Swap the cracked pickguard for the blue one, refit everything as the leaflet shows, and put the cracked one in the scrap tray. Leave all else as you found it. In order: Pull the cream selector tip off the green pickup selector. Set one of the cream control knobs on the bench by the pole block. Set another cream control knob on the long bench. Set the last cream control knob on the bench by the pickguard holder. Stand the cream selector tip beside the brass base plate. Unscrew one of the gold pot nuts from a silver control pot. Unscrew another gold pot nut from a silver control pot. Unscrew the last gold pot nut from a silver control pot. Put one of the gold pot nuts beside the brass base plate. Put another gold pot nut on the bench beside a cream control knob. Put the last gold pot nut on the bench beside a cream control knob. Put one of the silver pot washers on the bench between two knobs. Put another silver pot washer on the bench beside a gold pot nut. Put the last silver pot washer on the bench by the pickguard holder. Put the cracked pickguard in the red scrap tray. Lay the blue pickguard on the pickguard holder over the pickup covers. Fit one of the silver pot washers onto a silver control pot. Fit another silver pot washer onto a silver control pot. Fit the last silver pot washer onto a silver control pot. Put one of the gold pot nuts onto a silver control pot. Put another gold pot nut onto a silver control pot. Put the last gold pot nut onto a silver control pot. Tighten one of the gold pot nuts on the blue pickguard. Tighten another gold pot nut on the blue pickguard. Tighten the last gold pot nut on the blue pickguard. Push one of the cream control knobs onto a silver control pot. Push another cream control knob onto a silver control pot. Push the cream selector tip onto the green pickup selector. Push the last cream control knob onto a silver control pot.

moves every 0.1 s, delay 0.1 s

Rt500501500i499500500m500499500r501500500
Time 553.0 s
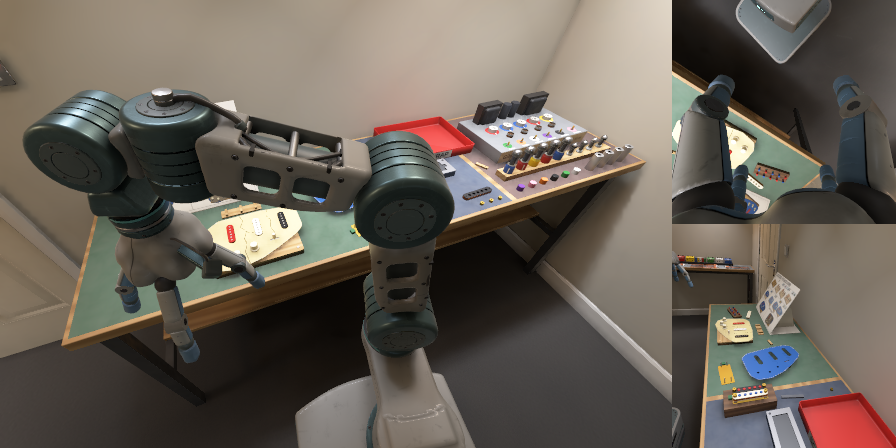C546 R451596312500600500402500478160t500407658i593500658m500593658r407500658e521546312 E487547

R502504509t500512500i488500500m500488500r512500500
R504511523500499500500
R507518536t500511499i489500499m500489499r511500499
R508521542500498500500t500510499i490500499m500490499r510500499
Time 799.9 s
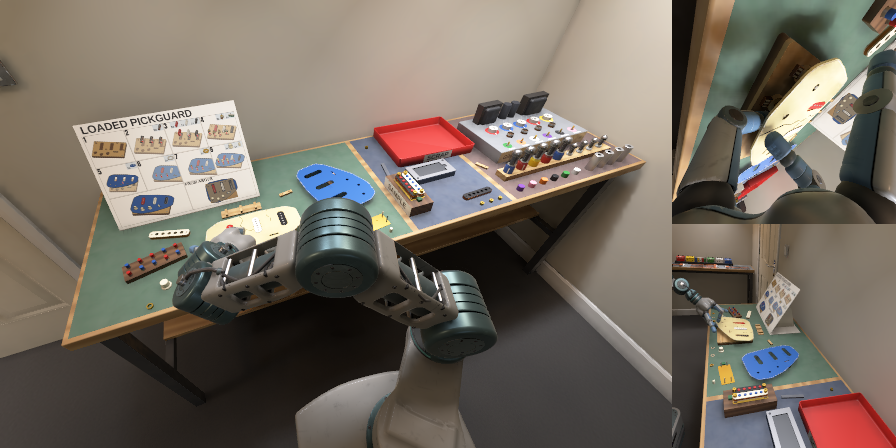C546 R447643373494567574495426567000t500468659i624500638m500484629r376500639e505566309 E487547

Rt500503497
R500500500t500503496
hold
Rt500500499
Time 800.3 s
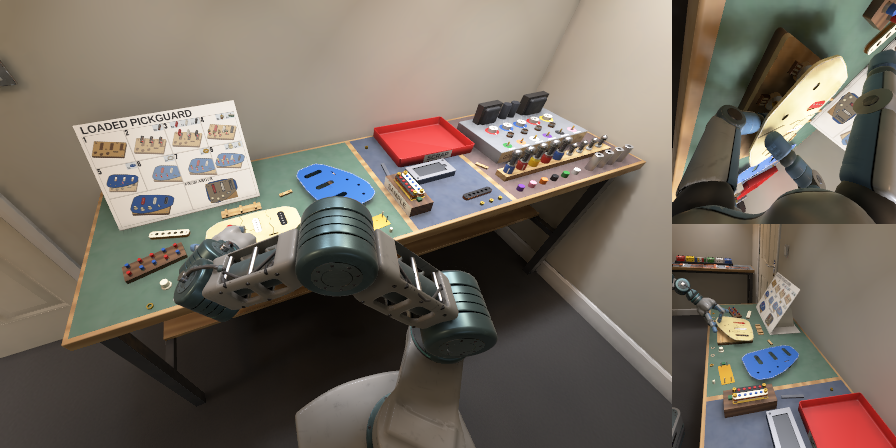C546 R447643374494567574495426567000t500472655i624500638m500484629r376500639e505566310 E487547

Rt500507502
Rt500515504
Rt500515503
Rt500515502
Rt500515500m500497498
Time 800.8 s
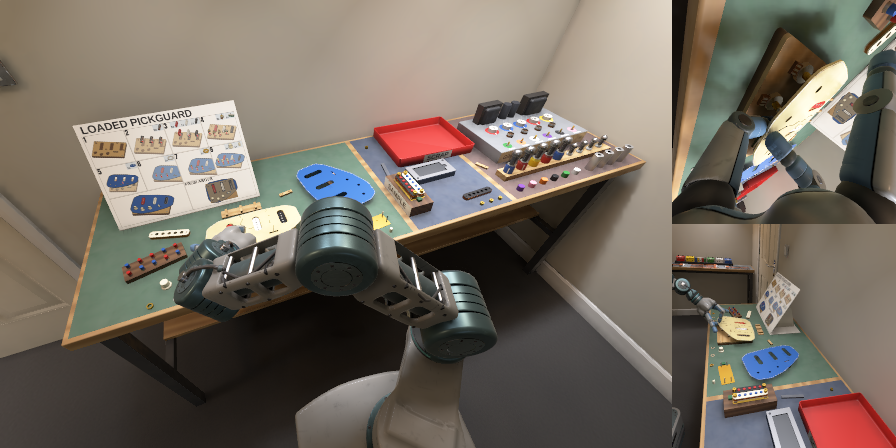C546 R447643374494567574495426567000t500480661i624500638m500486631r376500639e505566310 E487547

Rt500519497m500493494
Rt500530488m500488489
Rt500536479m500486487
Rt500528484m500486486
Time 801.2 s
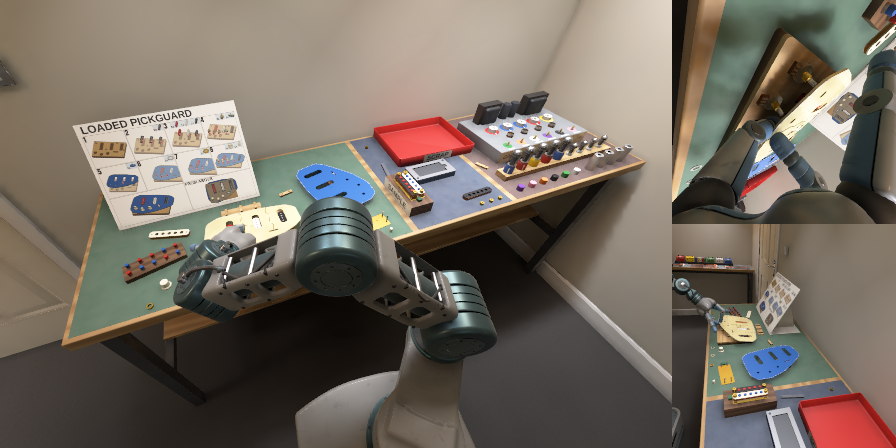C546 R447643374494567574495425566000t500482665i624500638m500491635r376500639e505566310 E487547

Rt500521487
hold
hold
hold
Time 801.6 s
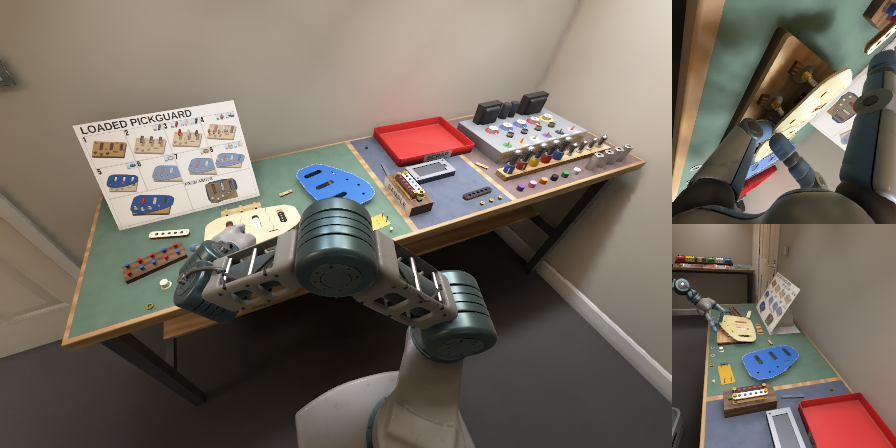C546 R447643374494566574495425566000t500484662i624500638m500489633r376500639e505567309 E487547

R500487500
R500472500
R500461500t500509494
R500457500t500515489
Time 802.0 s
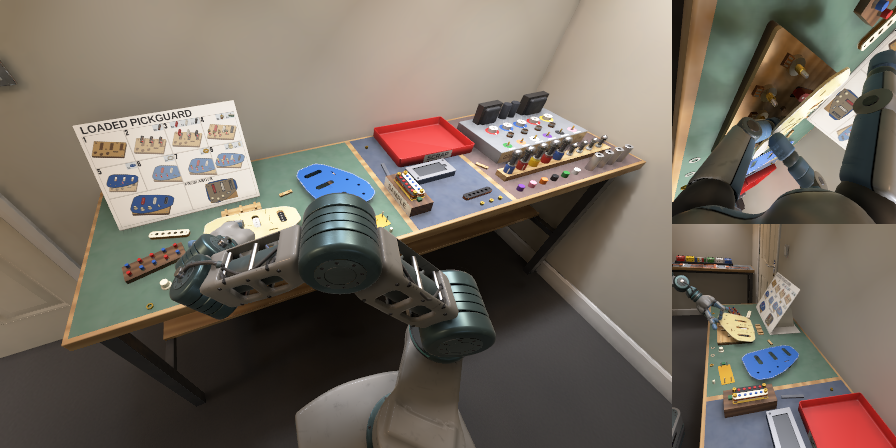C546 R447635374494567574495426567000t500483662i624500638m500489633r376500639e508562310 E487547

R500458500t500521485
R500463500t500528480m500489488
R500478500t500535476
Rt500535478m500489489
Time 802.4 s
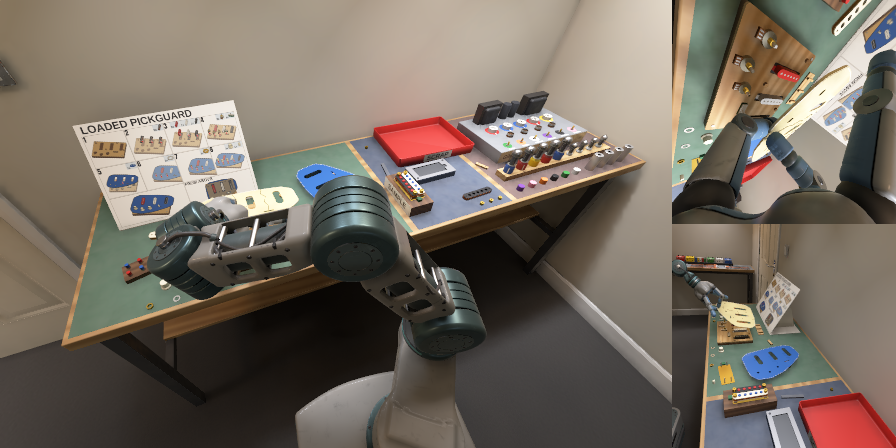C546 R447618374493568573495426567000t500482658i624500638m500486630r376500639e510558310 E487547

hold
hold
hold
B500500494
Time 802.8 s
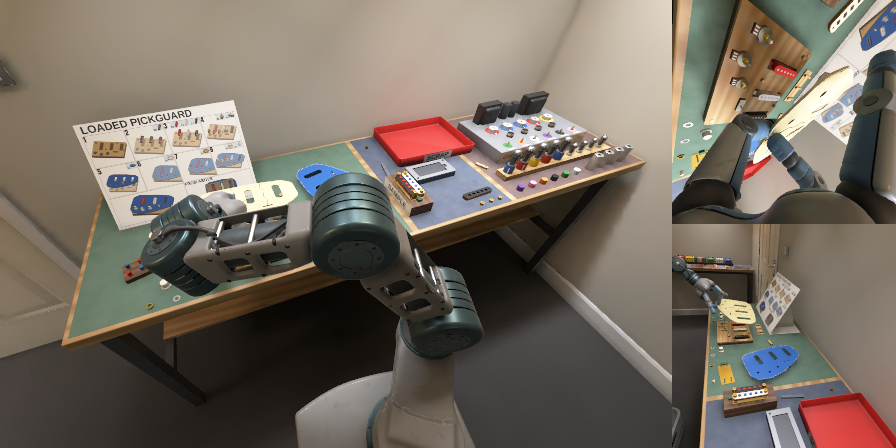C546 R447618374494567574495426567000t500484658i624500638m500487630r376500639e510558310 E487547

B501500483
B502500470
R501500502 B503500459
B504500449
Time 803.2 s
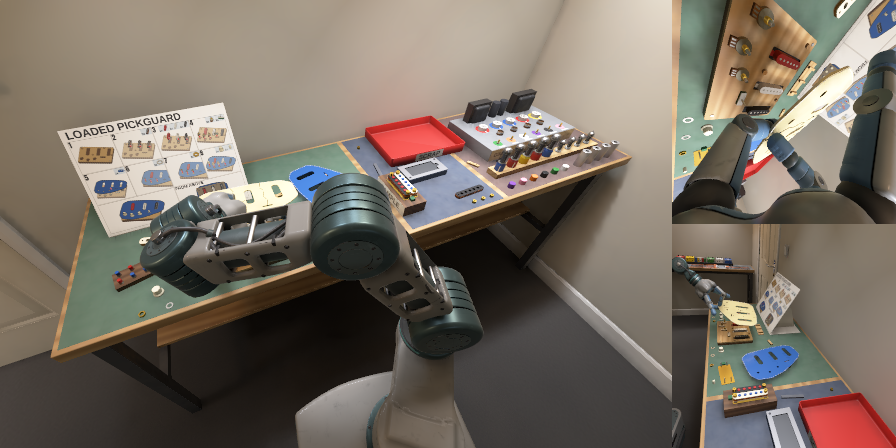C546 R447618374494567574495426567000t500484658i624500638m500487630r376500639e511558311 E487547

B504500441
R501499500 B505500435
R501499500 B505500430
B505500426
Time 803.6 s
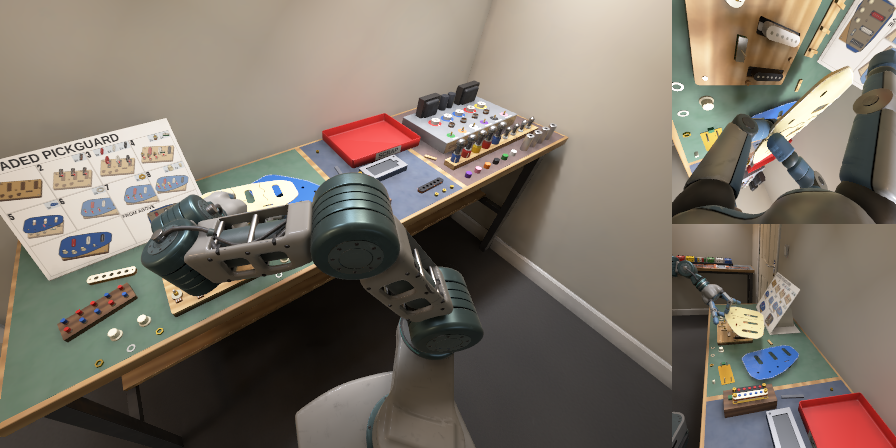C546 R447618374494567574495426567000t500484658i624500638m500487630r376500639e512558311 E487547

B505500424
B505500425
B505500427
B505500431
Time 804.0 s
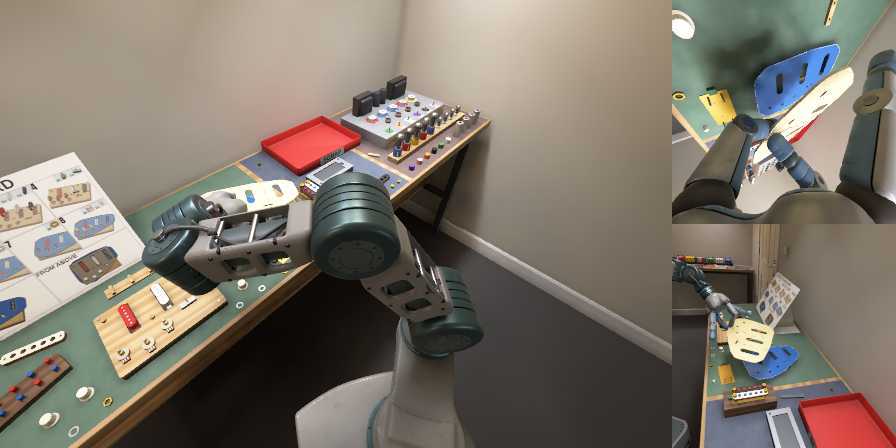C546 R447618374494567574495426567000t500484658i624500638m500487630r376500639e512558311 E487547

B505500437
B504500445
B504500454
B503500465
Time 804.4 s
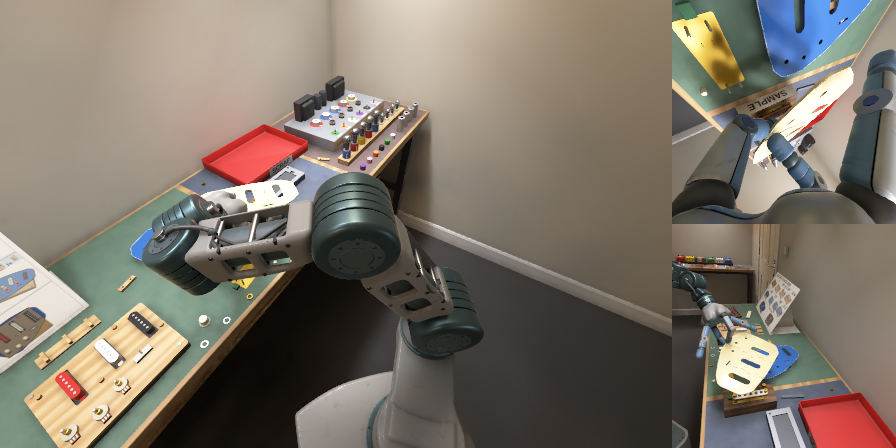C546 R447618374494567574495426567000t500484658i624500638m500487630r376500639e511558311 E487547

R499500499 B502500476
B501500488
R499499498501500500500e498504498 B503500497
B511500501
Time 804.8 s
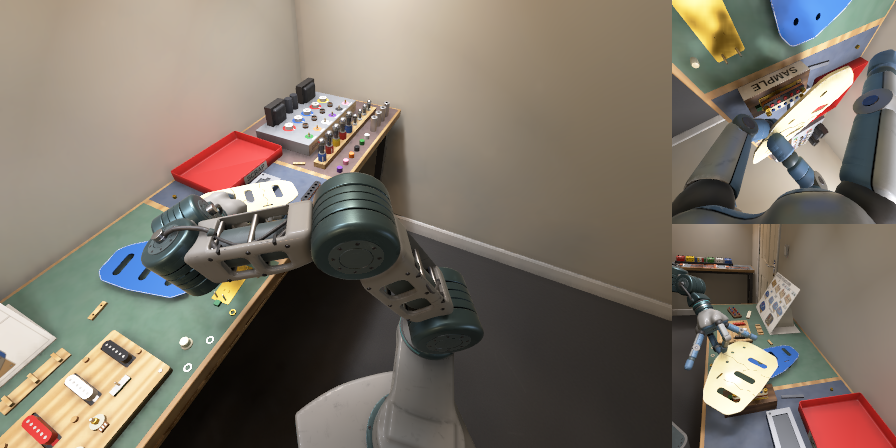C546 R447618374494567574495426567000t500484658i624500638m500487630r376500639e510558310 E487547

B523500501
B535500500
R500501502 B544500499
B552500499
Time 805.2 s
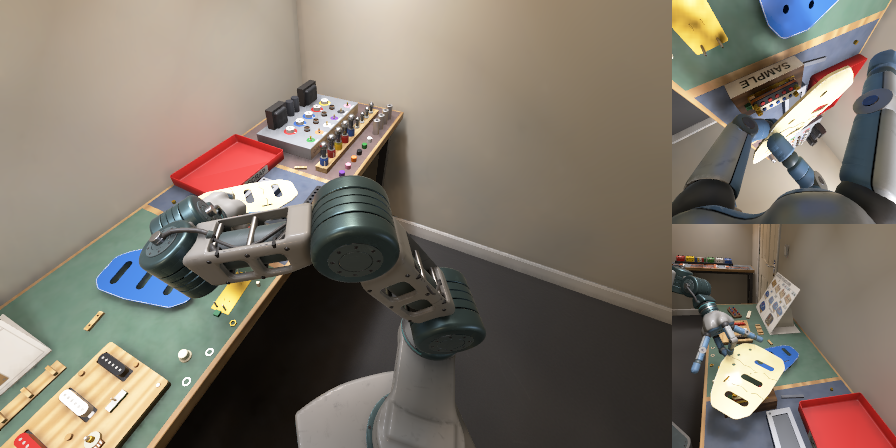C546 R447617374494567574495426567000t500484658i624500638m500487630r376500639e509559313 E487547

B558500499
B562500500
B563500500
B561500500
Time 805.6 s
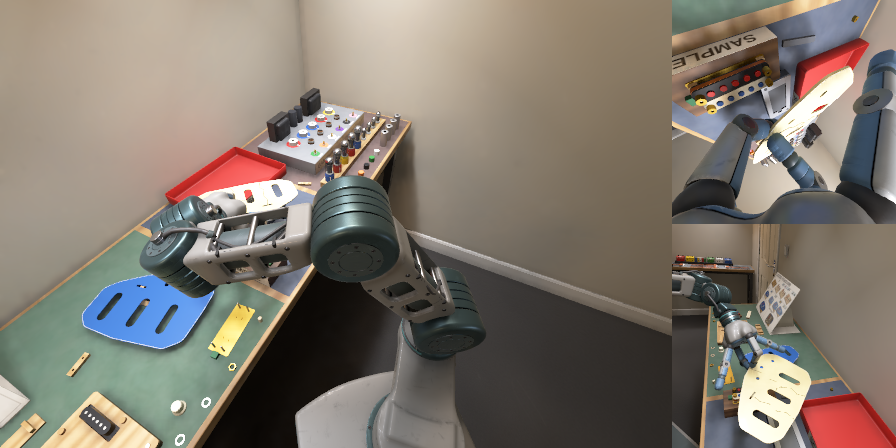C546 R447618374494567574495426567000t500484658i624500638m500487630r376500639e509559313 E487547

B557500500
B551500500
B542500500
B532500500
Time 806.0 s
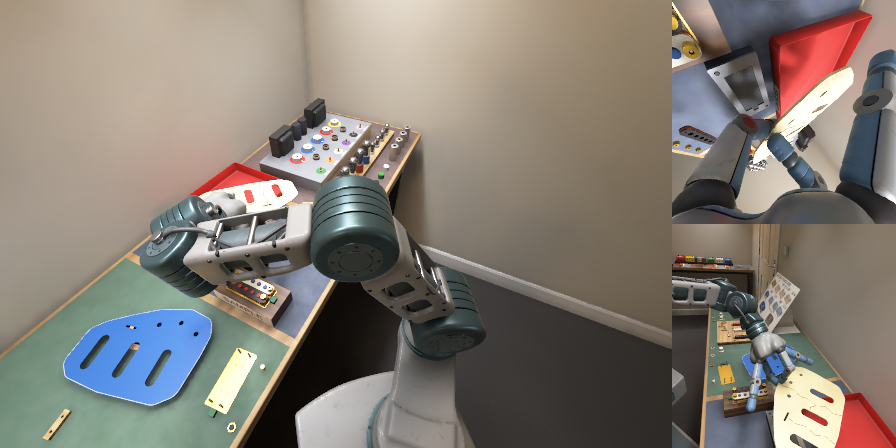C547 R447618374494567574495426567000t500484658i624500638m500487630r376500639e510559311 E487547

B522500500
B510500501
B502500507
B501500522
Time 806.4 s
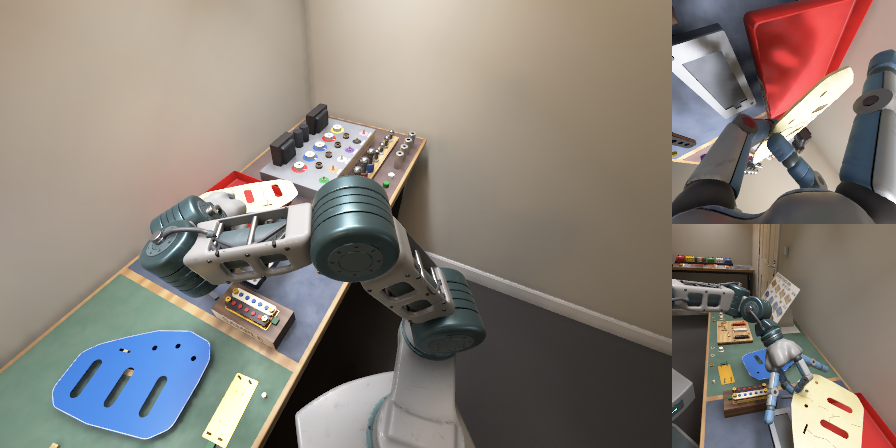C546 R447618374494567574495426567000t500484658i624500638m500487630r376500639e510559309 E487547

R499500499 B502500540
B503500554
R499499498 B504500562
B505500566
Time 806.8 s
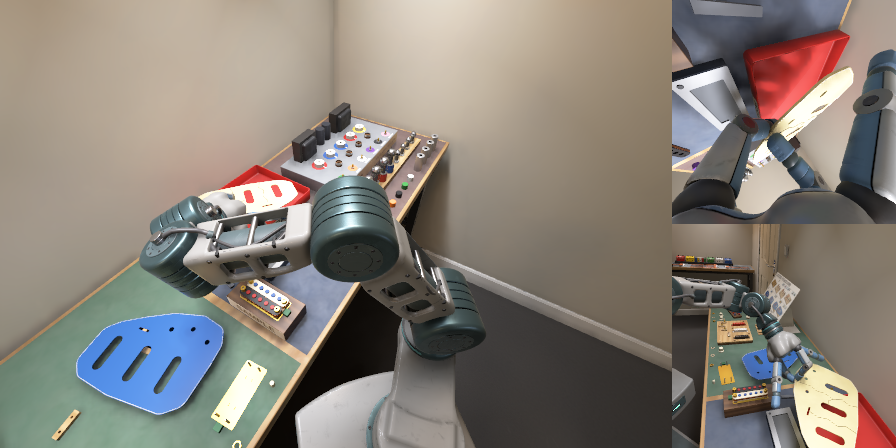C546 R447618374494567574495426567000t500484658i624500638m500487630r376500639e508559309 E487547

B505500564
B504500558
B503500547
B502500532
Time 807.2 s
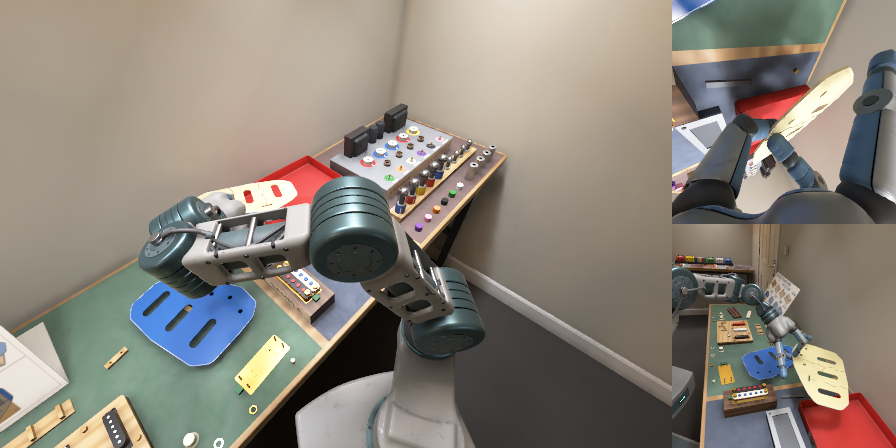C546 R446618374494567574495426567000t500484658i624500638m500487630r376500639e509559309 E487547

R501500501 B501500515
R502500502
hold
hold
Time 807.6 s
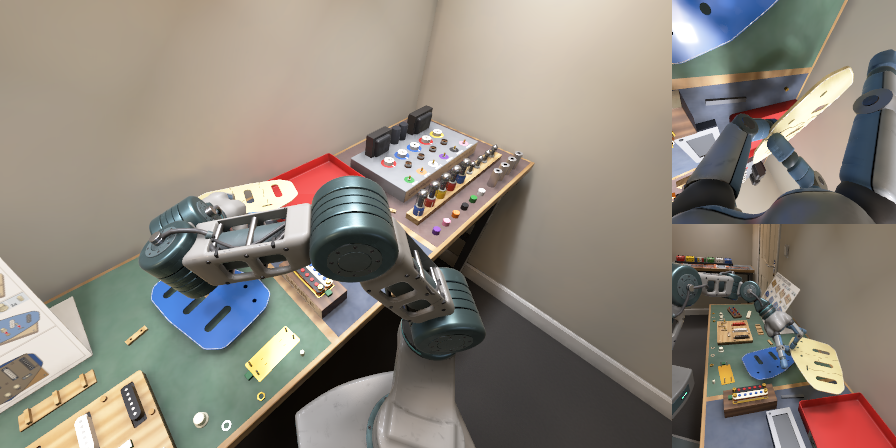C546 R447618374494567574495426567000t500484658i624500638m500487630r376500639e510559310 E487547

hold
hold
E511501
E537503
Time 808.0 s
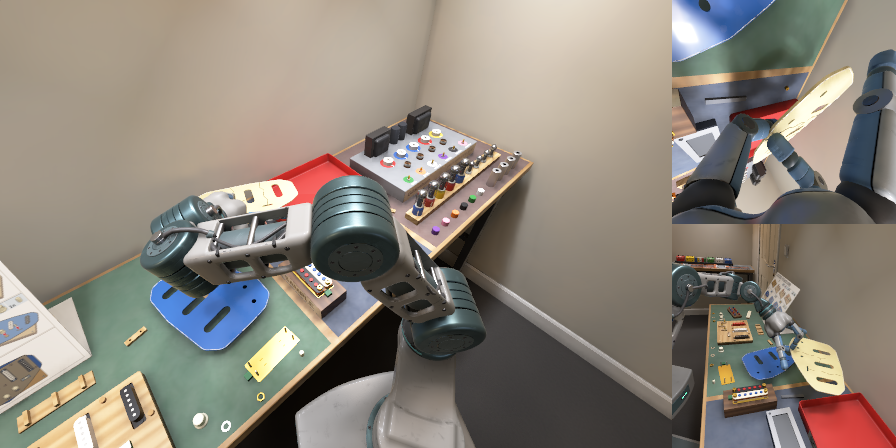C546 R448618375494567574496426567000t500484658i624500638m500487630r376500639e511559310 E487547

E570506
E600508
E620509
E624510
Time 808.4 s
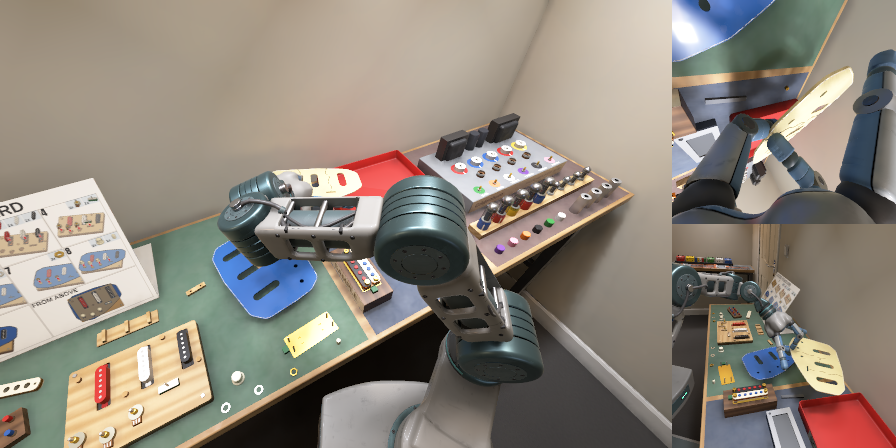C548 R505617386522567571521426564000t500484658i624500638m500487630r376500639e539558302 E509548

E613509
E586507
E551504
hold
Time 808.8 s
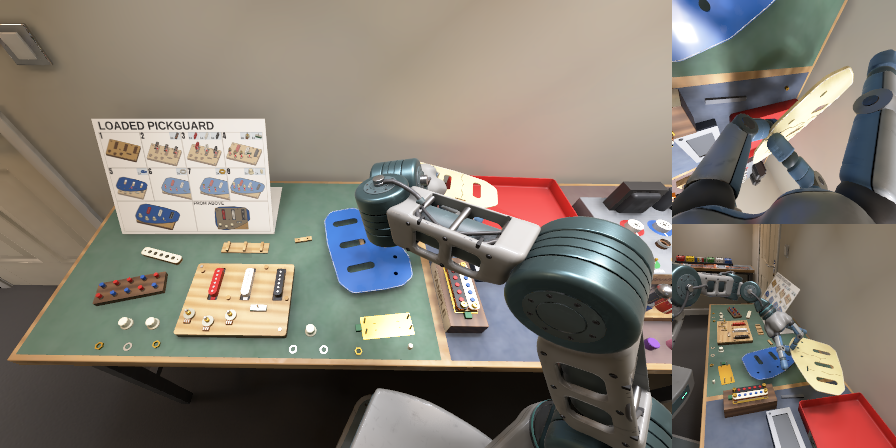C550 R567617373549567556545426550000t500484658i624500638m500487630r376500639e564557283 E533550

hold
hold
hold
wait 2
R500493500
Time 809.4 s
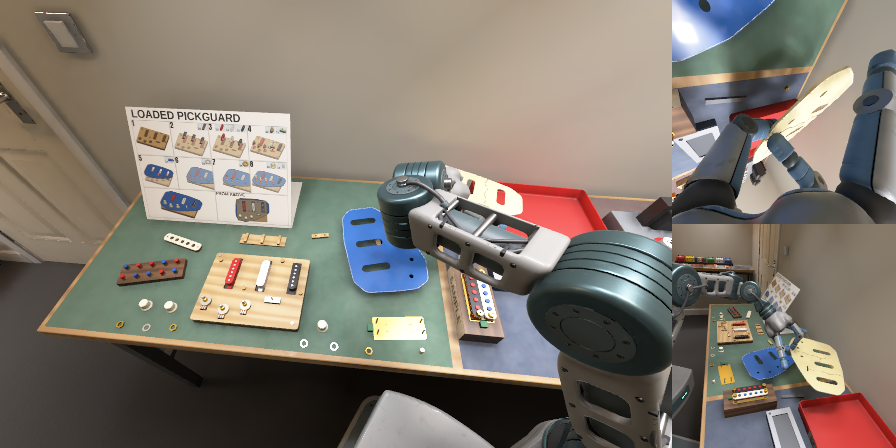C550 R571617371551567554546426548000t500484658i624500638m500487630r376500639e565557281 E535550

R500486500
R500480500
R504476500
R518478501499499500500
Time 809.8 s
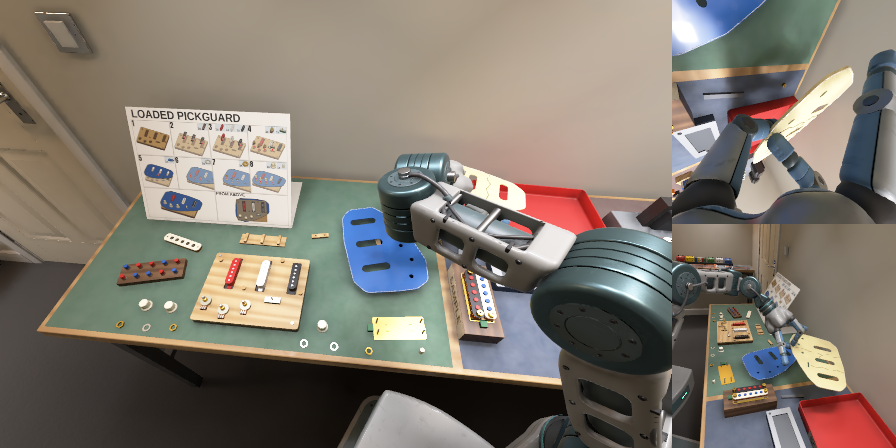C550 R571610371551567554546426549000t500484658i624500638m500487630r376500639e566555281 E535550

R533484502498497499500
R544492503497496499500
R547497504497496500500
R548499504497495500500
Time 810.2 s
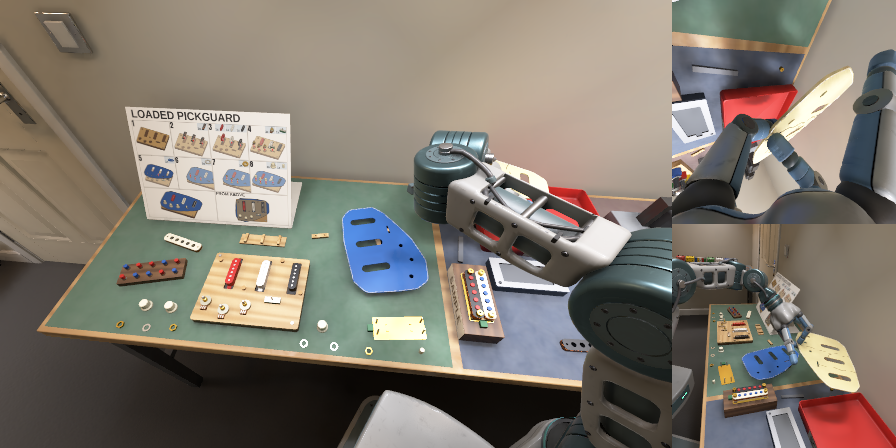C550 R586605373549569554543427553000t500484658i624500638m500487630r376500639e577552277 E535550

R548499503497495500500
R548499503496495499500
R547499503496494499500
R548499503497494500500
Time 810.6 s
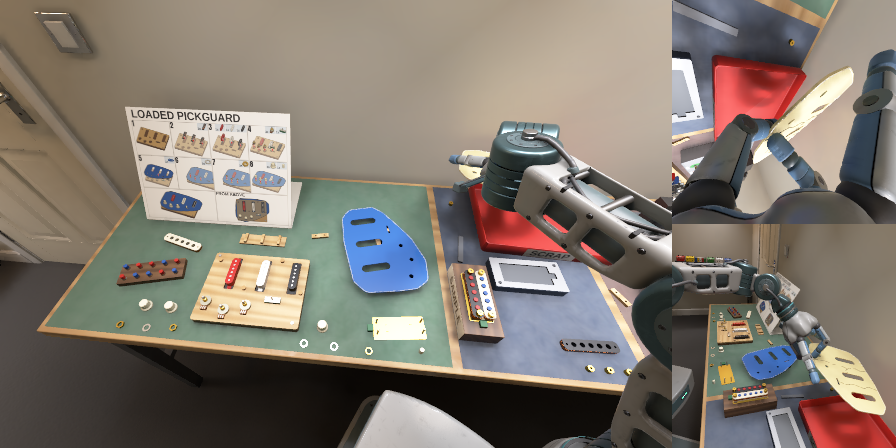C550 R607604374545572553539431561000t500484658i624500638m500487630r376500639e587551273 E535550

R548500503497494500500
R547503504497494500500
R544509504497495500500
R537520502498495500500
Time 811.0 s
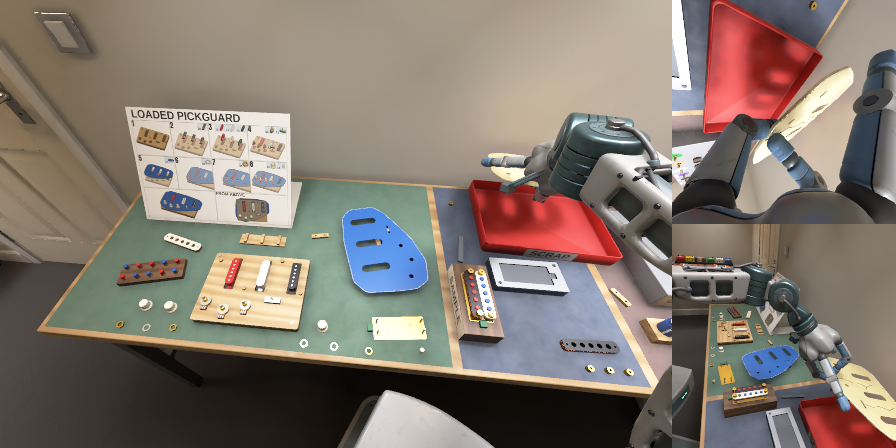C550 R627606376541575553533434568000t500484658i624500638m500487630r376500639e595552272 E535550

R526531502498495500500e514510502
R513536500498496499500e509512504
R503533500499497499500e504509503
R499519500
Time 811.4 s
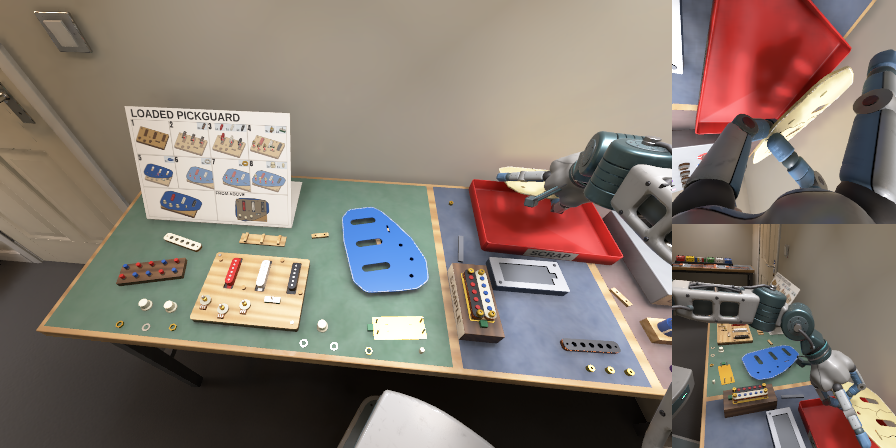C550 R637620376538576552528437572000t500484658i624500638m500487630r376500639e599556274 E535550

R499507500
hold
R500499499
hold
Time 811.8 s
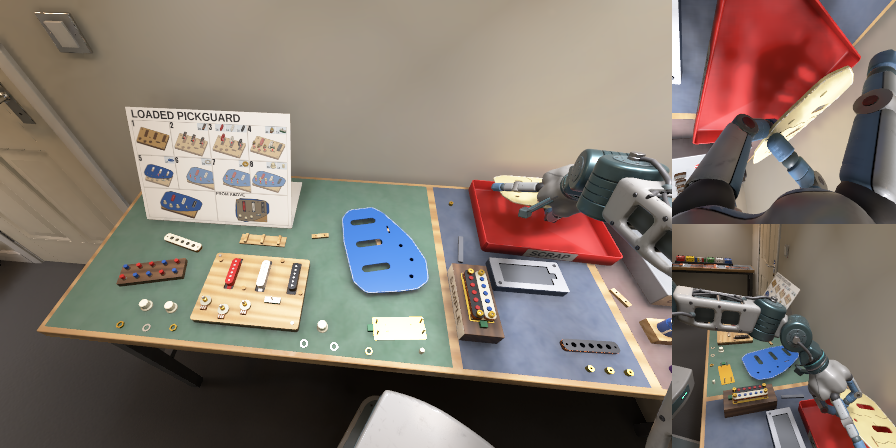C550 R636622376537576553527437572000t500484658i624500638m500487630r376500639e600556274 E535550

hold
R498505493501499501500
R497511488501497502500
R499516490502497502500
